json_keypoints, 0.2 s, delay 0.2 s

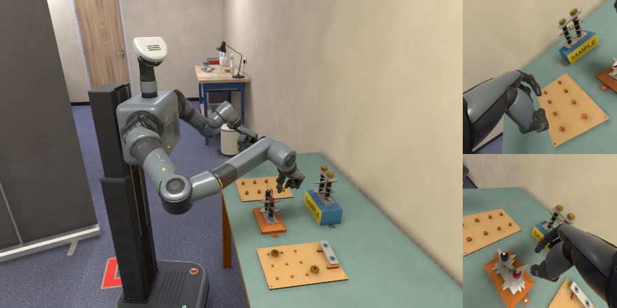R 592 -149 179, -22 19 -96, 77 63 -5, 15, tips 17 24 124, 25 68 125, 6 43 70, -13 40 62. L 446 136 204, 0 -1 -100, -97 -25 0, 15, tips 17 -25 108, 26 -69 109, 6 -44 75, -13 -40 67. Base. Camera 478 -1142 754, -8 91 -40, 100 9 0
{"right": {"points": [618.5, -172.4, 293.9, 578.2, -160.5, 180.2, 605.0, -138.5, 178.3], "thumb": [16.6, 24.0, 123.6], "index": [25.4, 67.5, 124.8], "middle": [5.6, 43.0, 70.4], "ring": [-13.2, 40.3, 62.4]}, "left": {"points": [446.0, 136.9, 324.1, 428.9, 131.9, 204.2, 462.7, 140.5, 204.1], "thumb": [17.3, -24.9, 107.9], "index": [25.9, -68.5, 109.4], "middle": [5.6, -44.0, 74.8], "ring": [-13.1, -40.4, 66.7]}, "base": [0.0, 0.0, 0.000]}

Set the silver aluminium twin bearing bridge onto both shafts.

{"right": {"points": [665.3, -231.3, 286.2, 632.4, -218.1, 170.3, 661.4, -201.4, 168.9], "thumb": [16.6, 24.9, 123.6], "index": [25.0, 67.4, 124.6], "middle": [5.6, 43.5, 74.4], "ring": [-13.2, 40.3, 66.4]}, "left": {"points": [446.1, 137.0, 324.0, 428.9, 132.1, 204.0, 462.7, 140.7, 203.9], "thumb": [17.4, -24.0, 108.0], "index": [25.5, -67.8, 109.4], "middle": [5.6, -43.7, 74.5], "ring": [-13.3, -40.3, 65.9]}}
